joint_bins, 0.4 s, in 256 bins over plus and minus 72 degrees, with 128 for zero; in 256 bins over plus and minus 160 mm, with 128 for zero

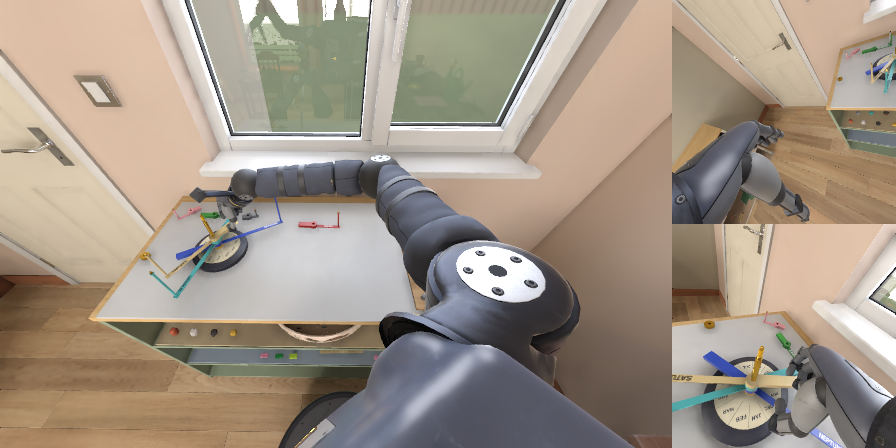R joints 75 39 -85 83 53 -49 68, 684 -158 108, 6 30 -95, 99 -13 2, 22, tips 17 21 107, 17 72 107, 6 43 74, -10 40 66, -22 38 59. L joints 30 89 6 120 89 -90 30, 415 401 372, 0 0 -100, -100 0 0, 96, tips 15 12 123, 21 -106 124, 4 -106 125, -13 -107 122, -28 -104 102. Torso joints 691. Base. Head -45 46. Camera 107 -56 604, 49 -49 -72, -71 -71 0

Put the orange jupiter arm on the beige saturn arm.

133 156 130 153 137 124 125 59 128 128 128 128 128 128 128 128 128 128 128 128 128 128 128 127 127 129 128 128 127 128 255 128 128 128 128 128 128 128 128 128 128 128 128 128 128 128 128 128 128 128 128 128
